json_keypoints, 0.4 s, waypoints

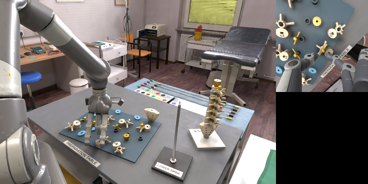R 406 288 860, -2 -4 -100, -65 -76 5, 24, tips 0 -25 176, 30 121 160, 0 23 178, -30 123 159. Base. Camera 111 -409 1405, 52 74 -43, 82 -57 1
{"arm": {"points": [408.8, 292.7, 980.3, 420.0, 304.5, 859.3, 391.5, 270.8, 861.5], "thumb": [0.0, -24.8, 175.5], "index": [30.3, 121.4, 160.0], "middle": [0.0, 22.7, 177.9], "ring": [-30.3, 122.7, 158.6]}, "base": [0.0, 0.0, 0.000]}

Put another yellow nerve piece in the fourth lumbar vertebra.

{"arm": {"points": [421.1, 396.3, 990.2, 429.0, 409.8, 869.2, 407.2, 371.5, 871.5], "thumb": [0.0, -25.0, 175.5], "index": [30.3, 125.3, 156.9], "middle": [0.0, 22.9, 177.8], "ring": [-30.3, 123.6, 157.8]}, "base": [0.1, 0.0, 0.000]}
